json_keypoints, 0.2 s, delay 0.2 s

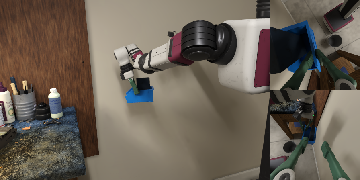R 585 86 253, 29 70 -65, 92 -39 -1, 42. L 576 247 101, -10 -33 -94, -95 30 -1, 2. Camera -474 586 421, 92 -29 -27, -31 -95 -4
{"right": {"points": [550.4, 1.6, 330.9, 556.9, 97.7, 253.0, 613.5, 73.6, 252.3]}, "left": {"points": [588.0, 286.1, 213.6, 566.1, 250.2, 100.7, 586.7, 243.7, 100.8]}}

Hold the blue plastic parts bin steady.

{"right": {"points": [547.5, -4.3, 342.8, 553.4, 91.7, 264.9, 610.1, 67.9, 264.1]}, "left": {"points": [561.2, 358.0, 207.7, 549.1, 317.9, 94.8, 569.2, 315.8, 95.2]}}
